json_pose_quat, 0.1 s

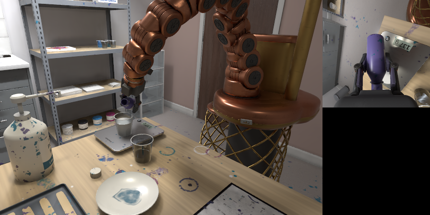R 546 -187 105, -13 -46 -88, -38 84 -38, 42. Camera 981 467 400, -63 -69 -36, -74 67 1
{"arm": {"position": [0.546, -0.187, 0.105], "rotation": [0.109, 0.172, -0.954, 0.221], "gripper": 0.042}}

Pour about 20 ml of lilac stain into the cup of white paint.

{"arm": {"position": [0.544, -0.189, 0.106], "rotation": [0.175, 0.180, -0.934, 0.253], "gripper": 0.037}}
